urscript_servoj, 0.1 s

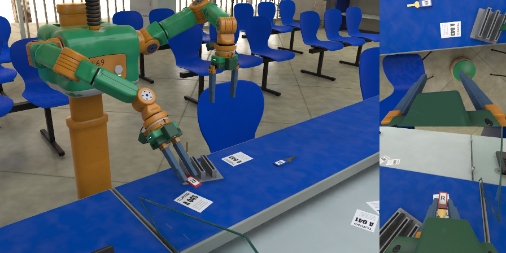R joints 96 2 -125 67 -121 40 -93, 566 3 892, 69 13 -71, 13 -99 -5, 23. L joints -29 123 27 98 117 -81 22, 347 306 982, 0 0 -100, 0 -100 0, 80. Torso joints 774. Camera 1226 -488 1385, -73 55 -40, 60 80 1
servoj([1.6820, 0.0291, -2.1835, 1.1628, -2.1169, 0.6984, -1.6281]) # right
rq_move(182) # right
servoj([-0.5087, 2.1432, 0.4794, 1.7101, 2.0492, -1.4094, 0.3790]) # left
rq_move(0) # left
set_torso([0.774])

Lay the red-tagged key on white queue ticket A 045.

servoj([1.6223, 0.0038, -2.2274, 1.1219, -2.2165, 0.6729, -1.6085]) # right
rq_move(207) # right
